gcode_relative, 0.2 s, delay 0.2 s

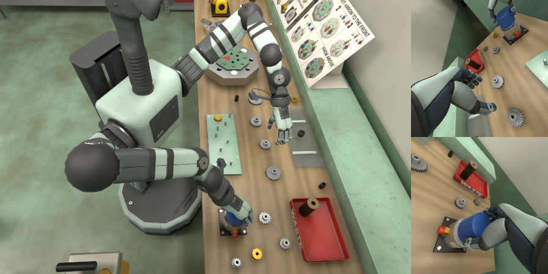R 485 -115 103, -1 0 -100, 99 12 -1, 52, tips 15 7 104, 18 72 105, 3 73 105, -11 67 102. L 466 184 151, -1 -1 -100, -78 63 0, 56, tips 12 -5 104, 17 -73 105, 3 -74 105, -10 -74 102. Base. Camera 504 -369 845, -28 49 -83, 84 54 4

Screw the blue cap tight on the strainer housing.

T1 G91 G1 X0.5 Y-0.6 Z0.2 A0.2 B0.1 C-25.7 S39.1
T1 M100 (thumb) 1.5 -13.7 1.1
T1 M100 (index) 0.3 8.8 0.0
T1 M100 (middle) -1.3 4.8 0.1
T1 M100 (ring) -0.2 1.2 -1.1
T2 G91 G1 X0.0 Y0.0 Z0.0 A0.0 B0.0 C0.0 S56.4
